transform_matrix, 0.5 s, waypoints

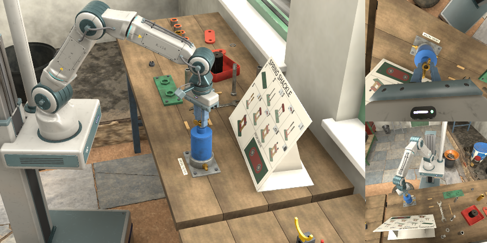R 595 -146 180, -1 1 -100, -73 69 1, 19. Base. Camera 626 -1486 1129, -6 81 -58, 100 5 -2
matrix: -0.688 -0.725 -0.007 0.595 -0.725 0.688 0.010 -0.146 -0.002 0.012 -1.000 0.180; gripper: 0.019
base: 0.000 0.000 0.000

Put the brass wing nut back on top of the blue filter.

matrix: -0.772 -0.636 -0.006 0.595 -0.636 0.772 0.011 -0.146 -0.002 0.012 -1.000 0.180; gripper: 0.009
